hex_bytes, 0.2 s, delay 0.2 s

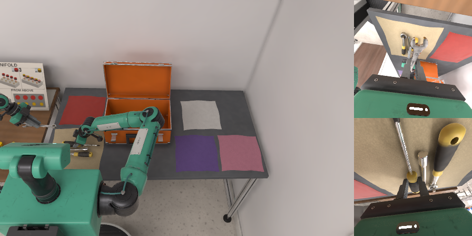R -488 1303 853, -53 85 -1, 2 1 -100, 27. L -647 1126 845, 58 82 0, -1 1 100, 13. Base. Camera 1329, 6 77 64, 100 -8 0

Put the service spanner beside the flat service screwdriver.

8008008008008008009E6800800800800800800FFF800800800
